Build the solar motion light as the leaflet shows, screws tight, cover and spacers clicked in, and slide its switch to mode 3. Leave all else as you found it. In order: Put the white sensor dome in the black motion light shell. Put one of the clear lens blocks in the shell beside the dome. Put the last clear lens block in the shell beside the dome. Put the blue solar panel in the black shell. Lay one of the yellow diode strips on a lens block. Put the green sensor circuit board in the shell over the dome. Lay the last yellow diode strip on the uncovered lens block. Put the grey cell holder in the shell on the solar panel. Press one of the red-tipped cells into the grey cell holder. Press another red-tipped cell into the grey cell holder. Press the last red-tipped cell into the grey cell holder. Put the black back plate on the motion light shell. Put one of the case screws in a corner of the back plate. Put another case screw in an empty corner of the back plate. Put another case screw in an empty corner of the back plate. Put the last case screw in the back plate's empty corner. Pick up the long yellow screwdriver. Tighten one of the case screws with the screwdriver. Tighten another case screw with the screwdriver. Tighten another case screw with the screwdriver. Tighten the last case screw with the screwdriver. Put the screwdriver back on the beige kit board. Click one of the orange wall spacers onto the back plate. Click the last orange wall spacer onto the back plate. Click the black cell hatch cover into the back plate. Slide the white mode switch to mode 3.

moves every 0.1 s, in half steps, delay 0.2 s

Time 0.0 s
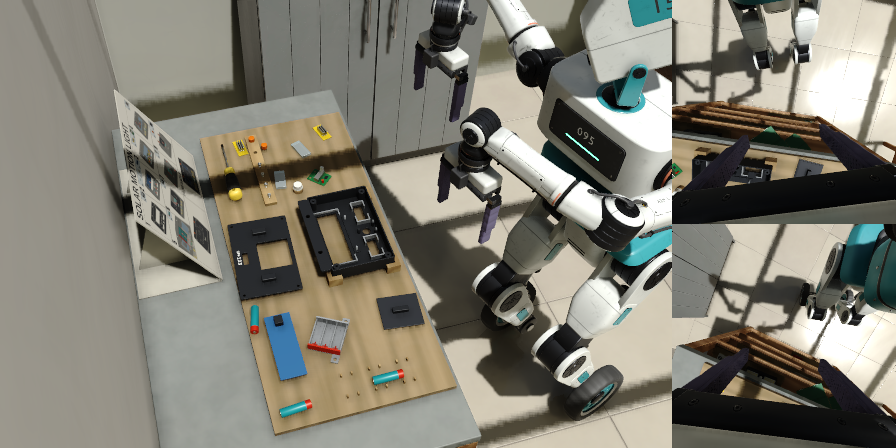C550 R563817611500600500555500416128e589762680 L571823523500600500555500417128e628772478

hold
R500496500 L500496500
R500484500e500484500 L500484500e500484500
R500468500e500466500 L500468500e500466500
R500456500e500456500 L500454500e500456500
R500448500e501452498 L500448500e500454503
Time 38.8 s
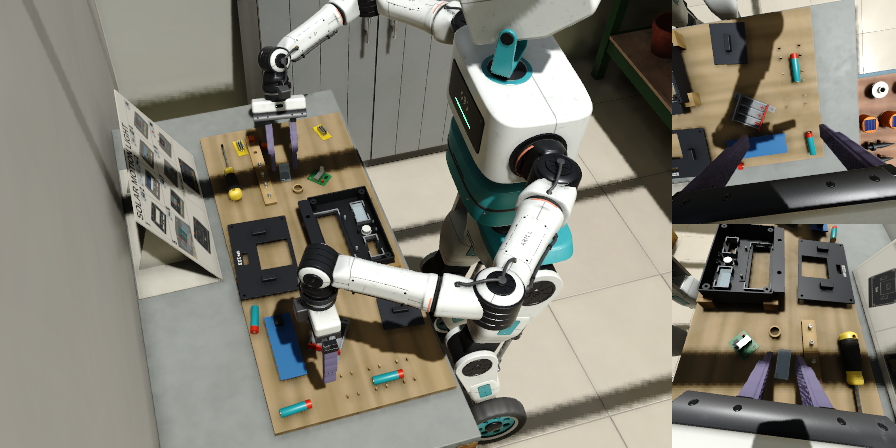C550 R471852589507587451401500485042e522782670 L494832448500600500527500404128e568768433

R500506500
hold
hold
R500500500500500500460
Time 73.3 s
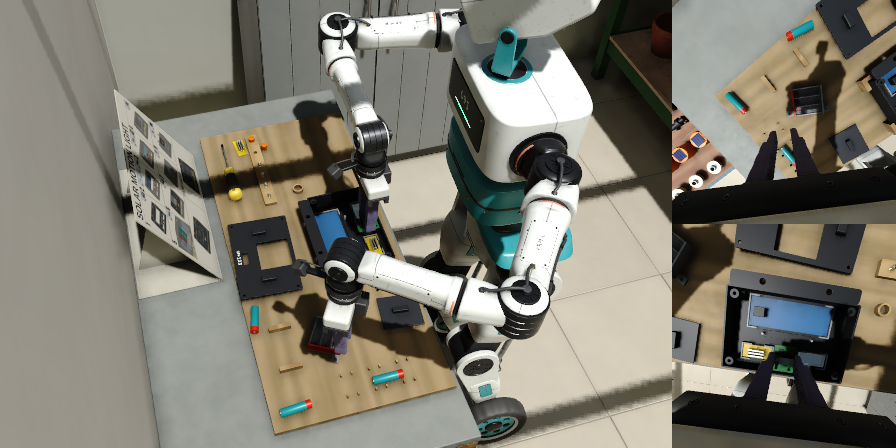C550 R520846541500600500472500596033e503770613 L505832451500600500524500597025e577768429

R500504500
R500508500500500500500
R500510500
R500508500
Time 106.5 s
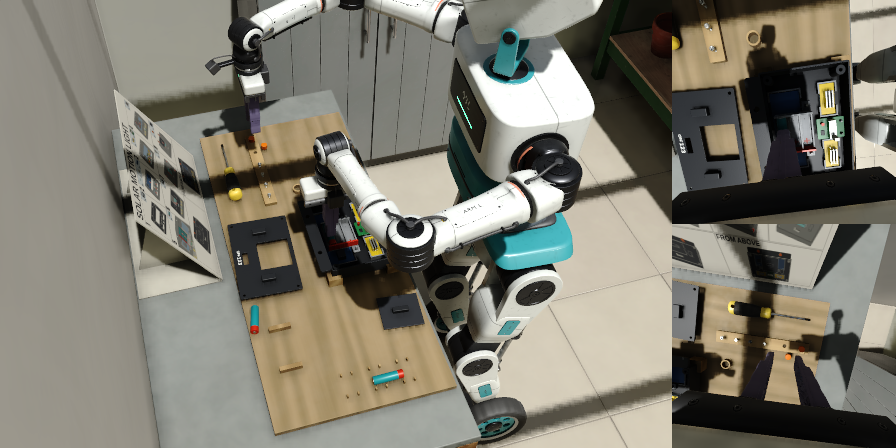C550 R451832607499600500472500596037e510765653 L499848535499600500596501528000e535776468

L499484494
L495452491501502498500
L482436478503504500500
L469448459500506500500
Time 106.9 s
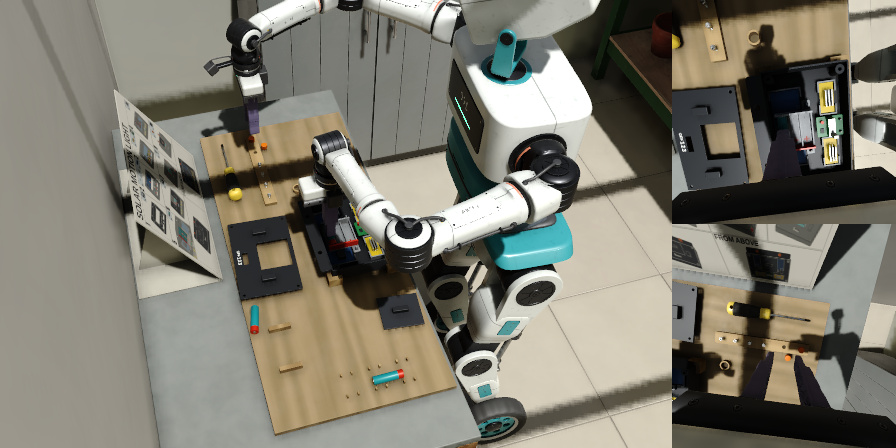C550 R451832607500600500472500596037e510765653 L499845534500600500596500528000e535775468

L454472439500508500500
L443492425500508500534
L438500418500510500500
L438500418499510502500
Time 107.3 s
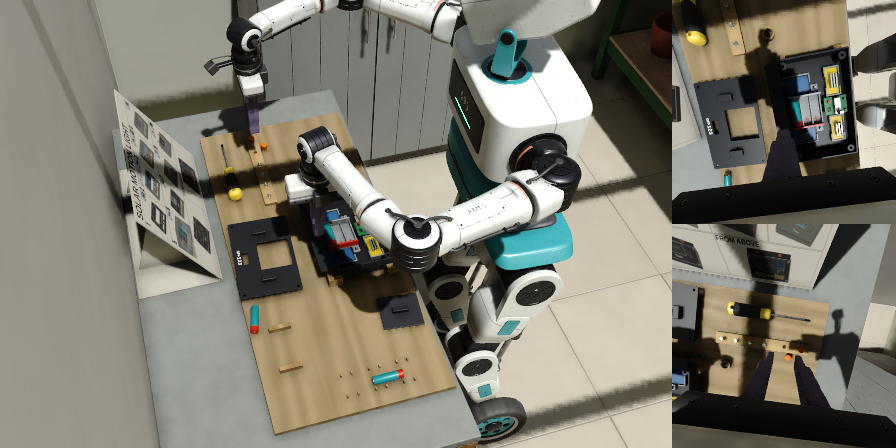C550 R451832607500600500472500596037e510765653 L491836523500600501597500523000e537770464

L436500417499510502500
L435502418499510502500
L437504419499510502500
L438508418499510502500
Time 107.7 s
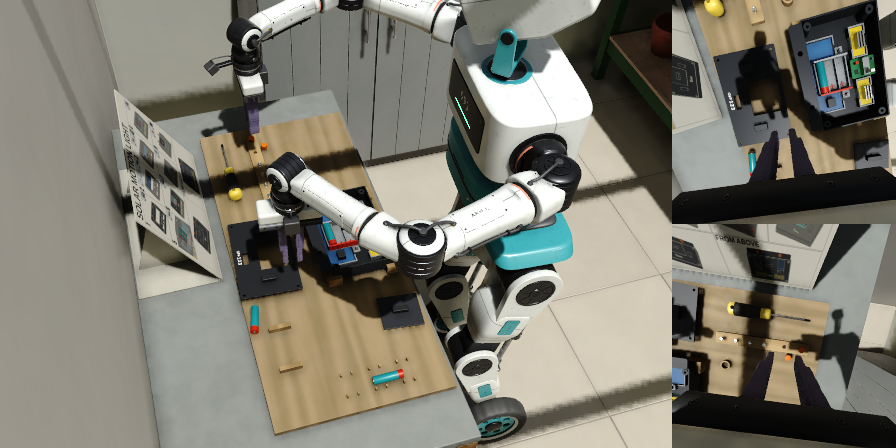C550 R451832607500600500472500596037e510765653 L477836504500600501599500516030e538770461

L440524422499510502500
L445542429497510500500
L456552446497508500500
L471552466
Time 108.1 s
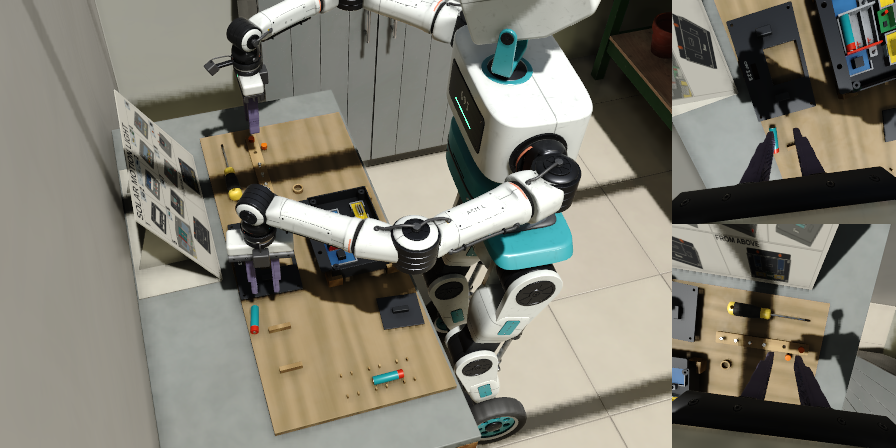C550 R451832607500600500472500596037e510765653 L464840486501600501600499509034e536771464

L486538483
L494520495
L497508500499502502500
hold
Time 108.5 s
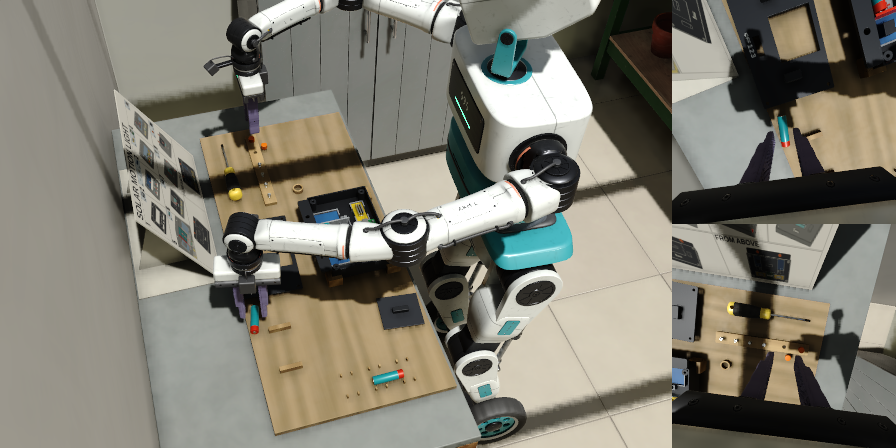C550 R451832607500600500472500596037e510765653 L459849479501600500600499506034e533776472

hold
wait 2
L500502500
L502504501
L502512501
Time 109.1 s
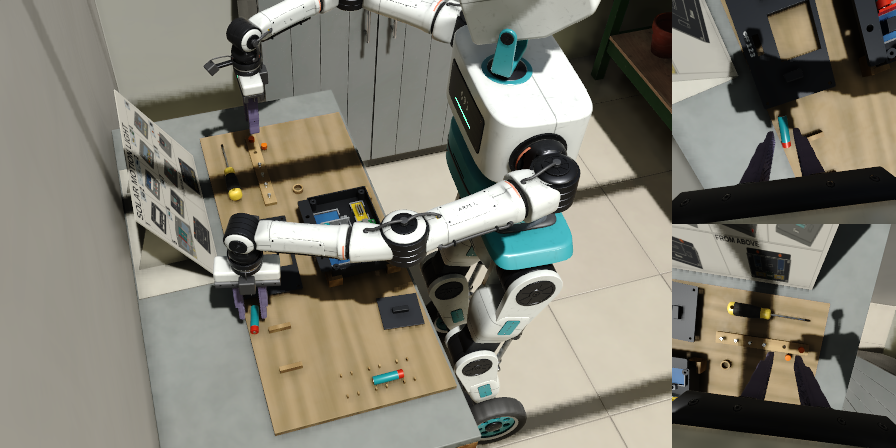C550 R451832607500600500472500596037e510765653 L458850480500600500600500505034e533777472

L500518500
L500522500
L500524500
L500518500
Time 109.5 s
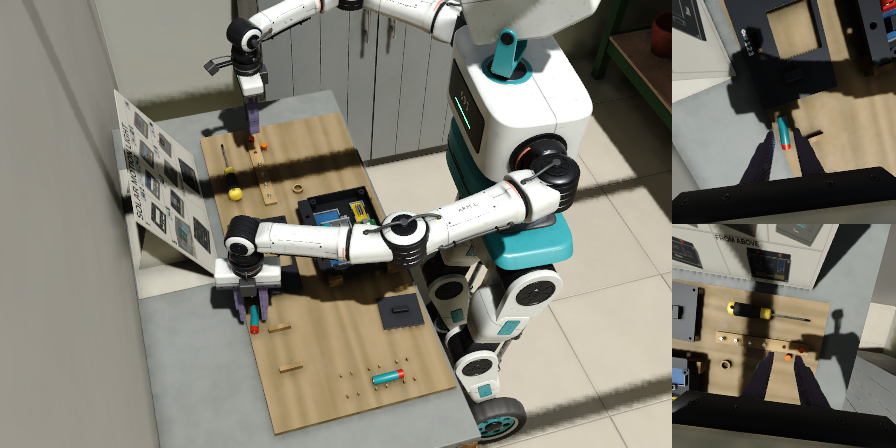C550 R451832607500600500472500596037e510765653 L459851480500600500600500505034e533778472

L500508500
hold
L500502500502500501466
hold
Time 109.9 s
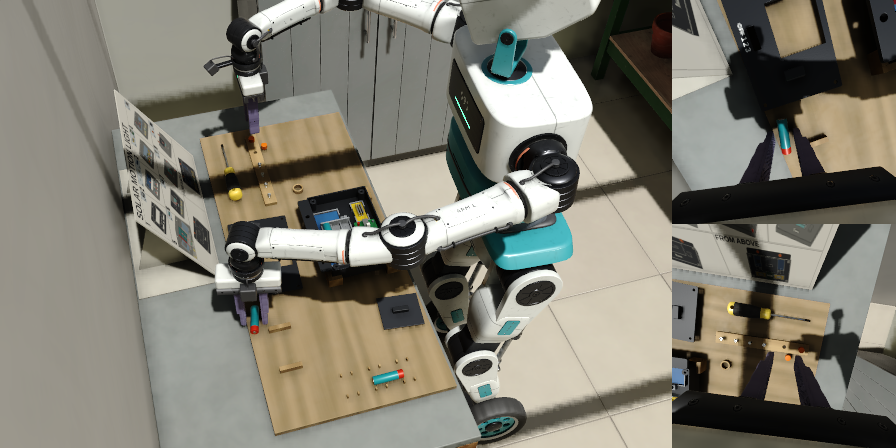C550 R451832607500600500472500596037e510765653 L458856480500600500600500505034e533780473

L500500500
hold
hold
hold
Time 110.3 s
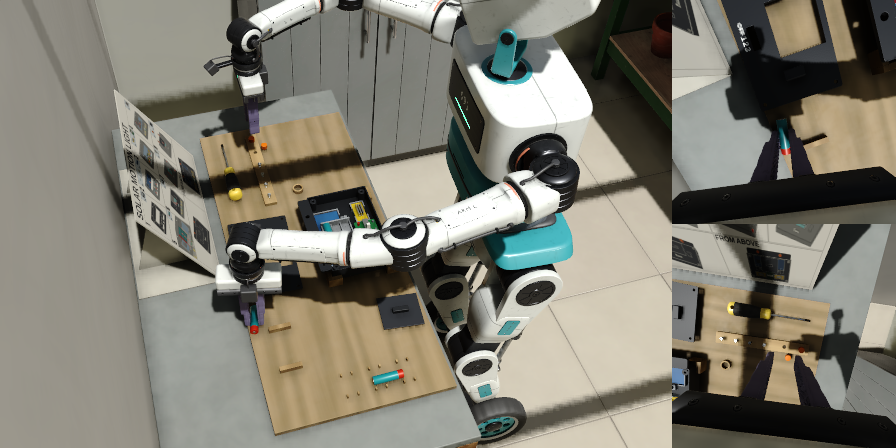C550 R451832607500600500472500596037e510765653 L458856480500600500600500505017e533780472

L500488500
L502472501
L508448509500498500500
L519426521
L537424540500496500500
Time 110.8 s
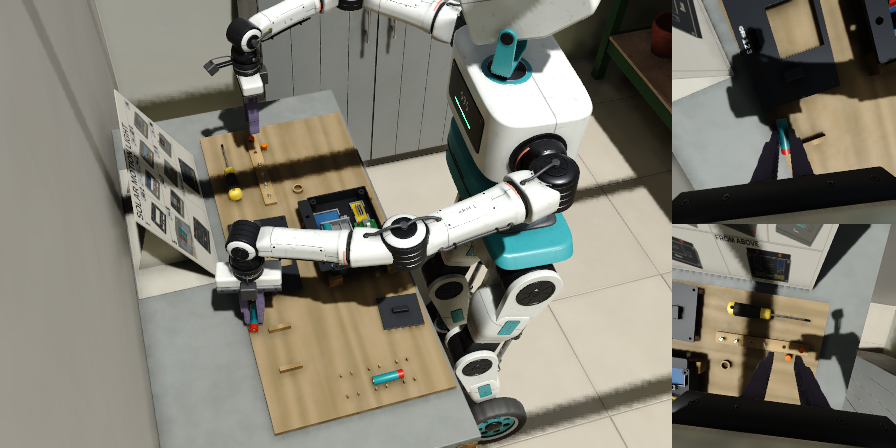C550 R451832607500600500472500596037e510765653 L459854480500600500600500505017e533778471

L555436559501492498500
L567462570500492497500
L570484578500492497500
L573498581501490498500
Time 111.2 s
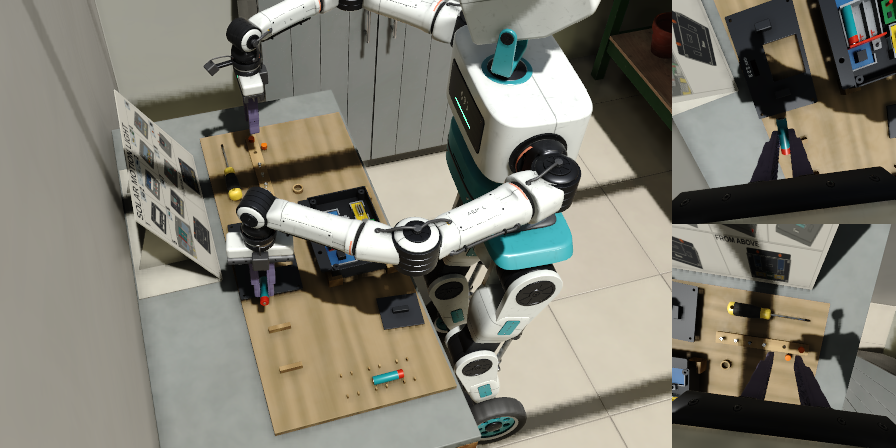C550 R451832607500600500472500596037e510765653 L466838488499600500600501509017e537771462

L573500581501490498500
L573502581501490498500
L572502583501490498500e495498506
Re502494501 L570502581503492497500e491494514
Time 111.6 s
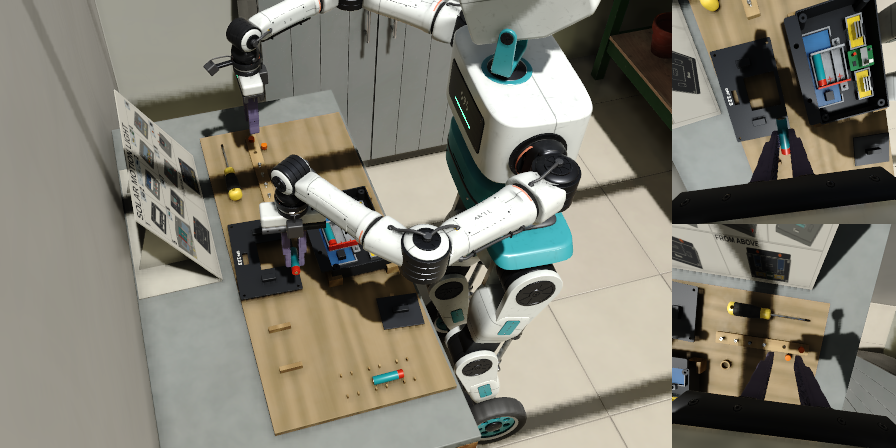C550 R451832607500600500472500596037e510765653 L482835506499600499599501516017e540770458

L572506580501492498500
L570516578501492498500
L565526572501492498500
L551536555501492498500
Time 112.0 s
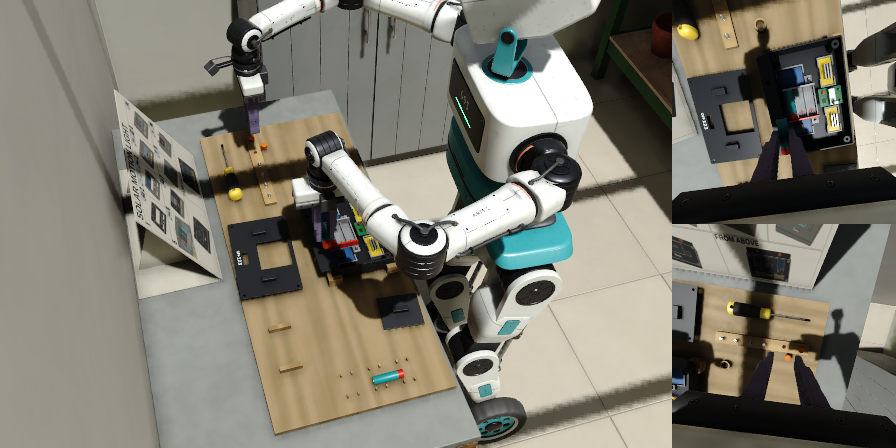C550 R451832607500600500472500596037e510764653 L498836524499600500597501522017e539769461

L534540538
L516530521
L505516507
L500506500
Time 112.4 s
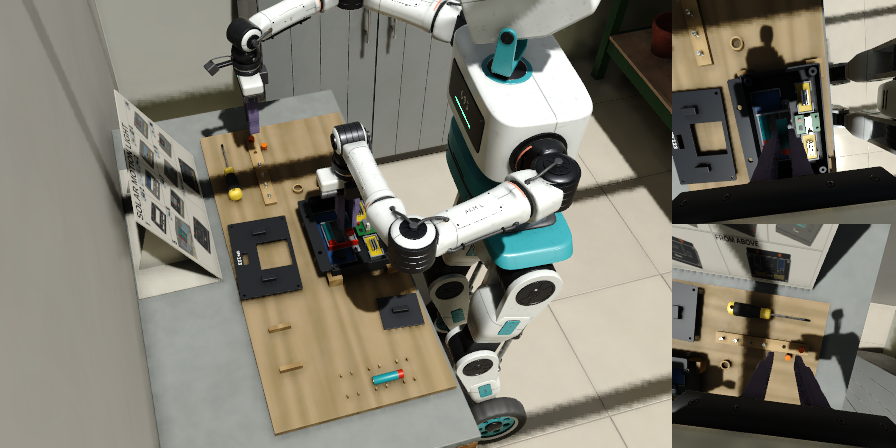C550 R451832607500600500472500596037e510764653 L509843536500600500596500527017e535773466

L500502500500498500500
hold
hold
hold
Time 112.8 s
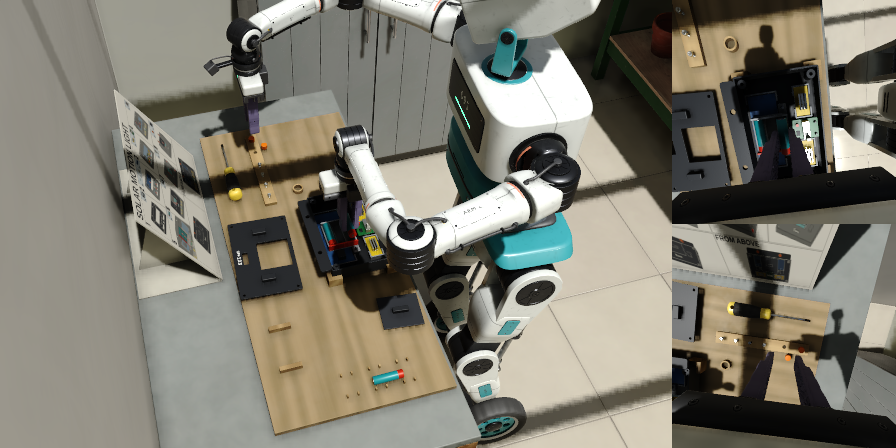C550 R451832607500600500472500596037e510764653 L510846537500600500596500528017e535774467

hold
L498502499
L498508499
L500512500503498500500
L500514500
L500512500500500500500
